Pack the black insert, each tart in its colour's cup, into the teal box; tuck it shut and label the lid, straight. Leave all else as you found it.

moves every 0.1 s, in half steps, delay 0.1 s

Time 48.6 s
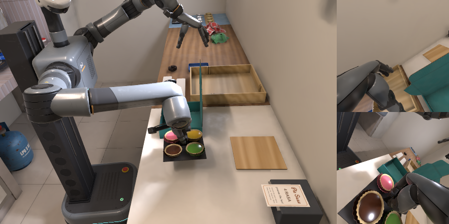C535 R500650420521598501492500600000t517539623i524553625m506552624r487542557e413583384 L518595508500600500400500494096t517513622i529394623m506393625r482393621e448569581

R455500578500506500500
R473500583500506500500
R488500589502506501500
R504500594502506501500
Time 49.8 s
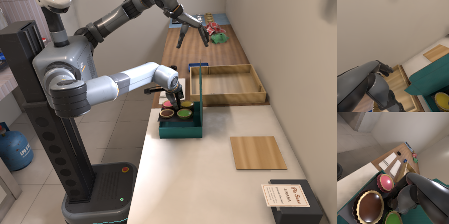C535 R497651476520598499505500600000t517539623i524553625m506552624r487542557e427585390 L518595508500600500400500494096t517513622i529394623m506393625r482393621e448569581

hold
hold
hold
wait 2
R511516498506492502500
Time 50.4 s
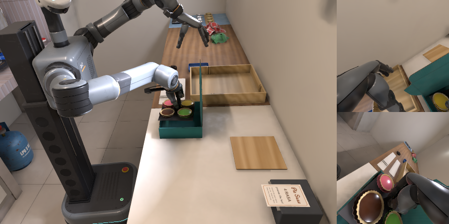C535 R498651477521598499506500600000t517539623i524553625m506552624r487542557e429585391 L518595508500600500400500494096t517513622i529394623m506393625r482393621e448569581

R521536497511486502500
R518548498509490504500
R508550498
R502548501
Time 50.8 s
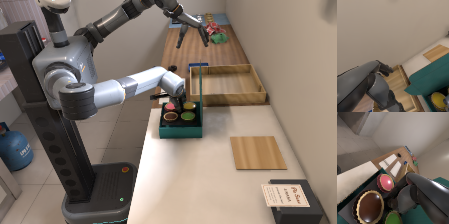C535 R501658477519598506499494600000t517539623i524553625m506552624r487542557e432589392 L518595508500600500400500494096t517513622i529394623m506393625r482393621e448569581

R497546501
R498540499
R500530500
R500516500
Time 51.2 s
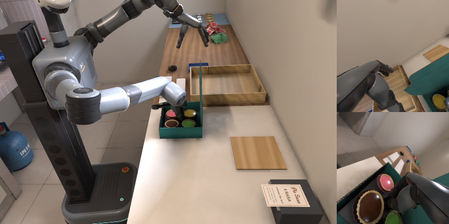C535 R501668477518598506499494600000t517539623i524553625m506552624r487542557e434593393 L518595508500600500400500494096t517513622i529394623m506393625r482393621e448569581

hold
hold
R500500500500498500500
hold
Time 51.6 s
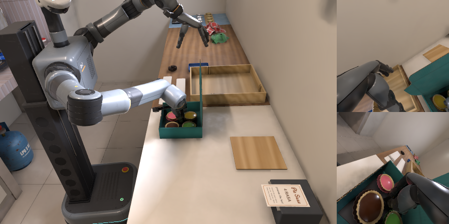C535 R501670477519598506499494600000t517539623i524553625m506552624r487542557e434594393 L518595508500600500400500494096t517513622i529394623m506393625r482393621e448569581

hold
Rt502514495i499491496m500494497r500501499
Rt500505499i500497499m500498499r500501500
Rt500499500i500501500m500501500r500499500
Rt500499500i500501500m500501500r500499501
Rt500498500i500502500m500502500
Rt500498500i500502500m500502500
Rt500494500i501508500m500508500r500500501
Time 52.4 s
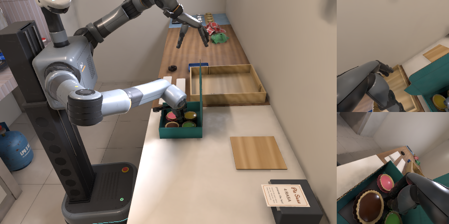C535 R501670477518598506498494600001t517536623i524555625m506554624r487542557e434594393 L518595508500600500400500494096t517513622i529394623m506393625r482393621e448569581

Rt500489500i501512500m500513500r500499505
Ri501511500m500512500r500499505
Rt500494500r500499506
Rr500499505
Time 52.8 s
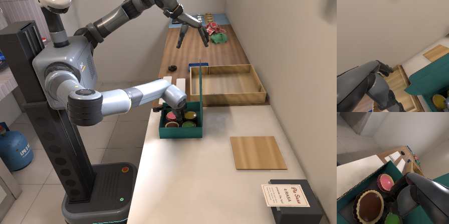C535 R501670477518598506498494600021t517527623i525566625m506565624r487541561e435594393 L518595508500600500400500494096t517513622i529394623m506393625r482393621e448569581

Ri500502500
R499496502
R499474502i500502500e497480501
R500450500e489476495
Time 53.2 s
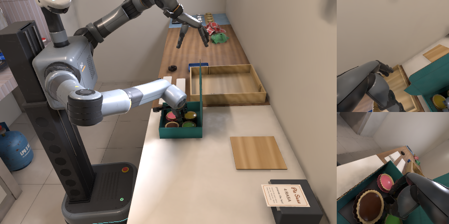C535 R501670477518598506498494600026t517525623i525568625m506568624r487540566e434594393 L518595508500600500400500494096t517513622i529394623m506393625r482393621e448569581

R500430500e488472497
R500426500r500500501
R500450500i500499500
hold
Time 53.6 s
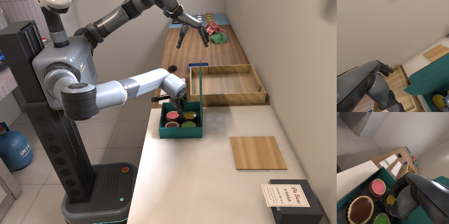C535 R501657477519598506498494600026t517525623i526569625m506568624r487540566e432588392 L518595508500600500400500494096t517513622i529394623m506393625r482393621e448569581

hold
hold
R500500500
Ri500501500
